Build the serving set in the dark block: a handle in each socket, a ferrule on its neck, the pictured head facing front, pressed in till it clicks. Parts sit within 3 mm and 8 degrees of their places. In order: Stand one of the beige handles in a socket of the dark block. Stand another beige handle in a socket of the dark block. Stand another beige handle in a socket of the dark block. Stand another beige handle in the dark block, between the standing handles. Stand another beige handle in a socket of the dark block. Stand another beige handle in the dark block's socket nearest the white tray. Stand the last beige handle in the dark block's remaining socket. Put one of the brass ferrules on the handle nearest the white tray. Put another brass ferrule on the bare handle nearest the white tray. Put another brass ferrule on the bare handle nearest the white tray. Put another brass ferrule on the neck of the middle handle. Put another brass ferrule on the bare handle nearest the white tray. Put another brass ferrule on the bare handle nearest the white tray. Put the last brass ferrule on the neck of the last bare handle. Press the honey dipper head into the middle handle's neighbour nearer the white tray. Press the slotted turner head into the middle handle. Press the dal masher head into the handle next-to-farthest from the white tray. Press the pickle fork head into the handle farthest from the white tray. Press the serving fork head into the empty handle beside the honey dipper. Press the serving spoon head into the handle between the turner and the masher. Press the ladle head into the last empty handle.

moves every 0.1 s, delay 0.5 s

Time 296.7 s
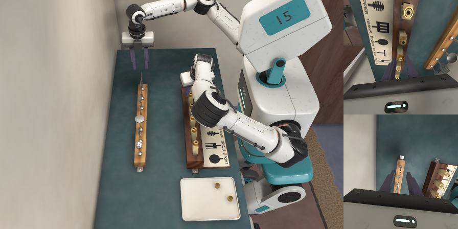C549 R467736525500600500600500503042e536672555 L523748496489593536404500472032e528667399

L520494448504510500500e509503437
L521498445504512500500e511513432
L521500445504513500500
L522501444504513500500
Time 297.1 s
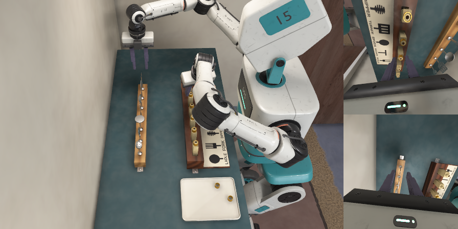C549 R467736525500600500600500503042e536672555 L525742488490592538403499476032e529664391

L521502444505514500500
L521503444505515500500
L520506443505515499500e546542440
L518509443505515498500e554541449
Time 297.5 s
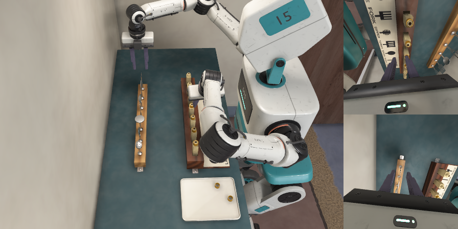C549 R467736525500600500600500503042e536672555 L533741467496589545400500491032e534669362

L516514444505515498500
L513519445504515498500
L509525447504514498500
L505532450504513498500
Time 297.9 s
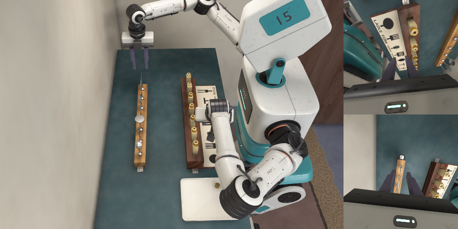C549 R467735525500600500600500503042e536672555 L541742442505585552401499512032e549686333

L502536455503512498500
L500537460502510498500
L499533470501507498500
L500526482500504499500
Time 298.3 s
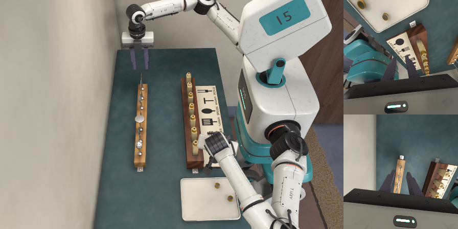C549 R467736525500600500600500503042e536672555 L546749419519580557405499533032e574702318

L500517492499502500500
L499507497499501500500
hold
hold
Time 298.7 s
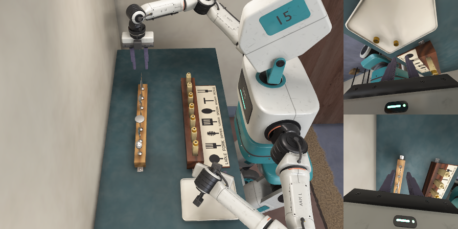C549 R467736525500600500600500503042e536672555 L546764402529576558411500546032e584708315

hold
hold
L500507499
L500513498
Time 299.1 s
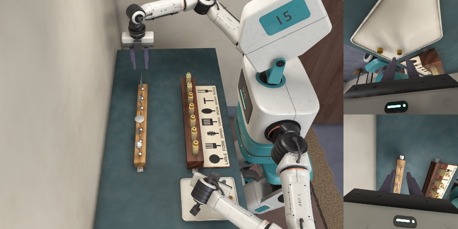C549 R467736525500600500600500503042e536672555 L546768400531577556412500548032e584708315

L501513498
L500510499
hold
L500502500
hold
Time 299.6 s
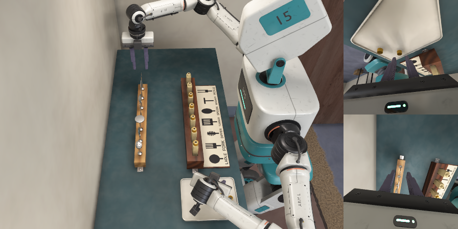C549 R467736525500600500600500503042e536672555 L546770400531577556412500548032e584709315

hold
L500499500500500500481
hold
hold
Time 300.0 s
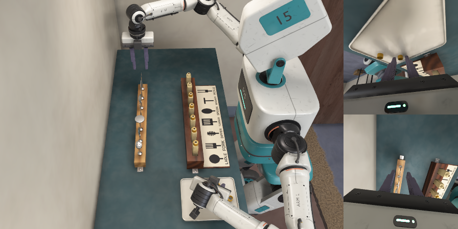C549 R467736525500600500600500503042e536672555 L546774399531577556412500548032e583709316

hold
hold
hold
hold
hold
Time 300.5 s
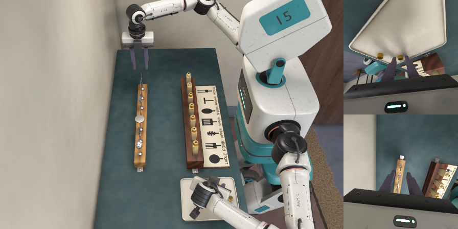C549 R467736525500600500600500503042e536672555 L546774399531577556412500548032e583709316

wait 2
L500498501500500500493
L499487507500499500504
L499474515
L498468528500499500500
Re500500500 L497466540501498500500e472488505
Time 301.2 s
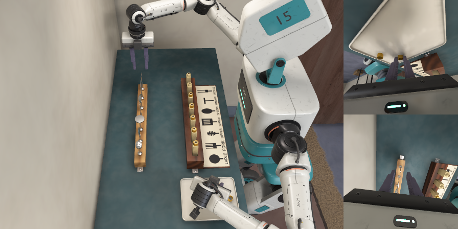C549 R467736525500600500600500503042e536672555 L546774399531577556412500548018e583709316

L497467547501497500500
L496468548501496500500
L495470550501496500500
L493473551501496500500
